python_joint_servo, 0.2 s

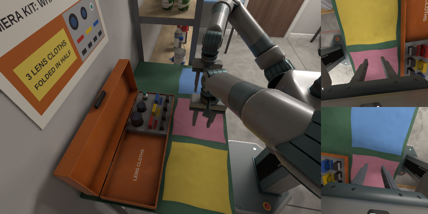R joints 129 39 -105 126 -60 77 -10, 438 -140 897, 0 8 -100, -100 0 0, 50. L joints 143 23 -123 122 -48 59 -17, 439 74 898, 0 -7 -100, 100 0 0, 50. Torso joints 461. Base. Camera 535 512 1503, 12 -64 -76, -99 -17 -2
right.servo_j([2.243, 0.688, -1.841, 2.198, -1.040, 1.344, -0.170])
right.gripper.move(0.050)
left.servo_j([2.500, 0.407, -2.155, 2.138, -0.840, 1.036, -0.288])
left.gripper.move(0.050)
torso.move(0.461)
base.move(0.000, 0.000, 0.000)

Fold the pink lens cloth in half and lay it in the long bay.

right.servo_j([2.214, 0.668, -1.865, 2.227, -1.091, 1.322, -0.132])
left.servo_j([2.475, 0.381, -2.181, 2.164, -0.886, 0.995, -0.252])
